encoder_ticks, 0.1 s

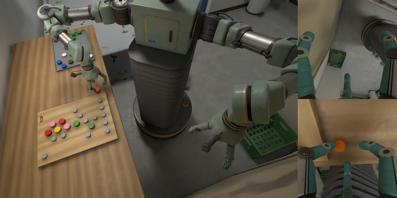R joints 88 73 -106 140 -133 95 33, 308 -316 816, 0 -1 -100, -99 -13 0, 60, tips 0 -38 147, 33 19 147, -32 19 147. L joints 117 52 -103 93 -114 121 -91, 496 329 1042, 0 0 -100, 0 -100 0, 142, tips 0 82 147, 71 -41 147, -71 -41 147. Torso joints 300. Base. Camera 724 207 1574, -48 -22 -85, -37 93 -4
3055,2874,843,3637,538,3129,2420,60,0,-38,147,33,19,147,-32,19,147,3383,2637,876,3106,746,3424,1013,142,0,82,147,71,-41,147,-71,-41,147,300,0,0,2048

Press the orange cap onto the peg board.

3070,2870,864,3631,560,3153,2455,50,0,-33,146,26,15,145,-26,15,145,3383,2637,876,3105,746,3424,1013,142,0,82,147,71,-41,147,-71,-41,147,300,0,0,2048
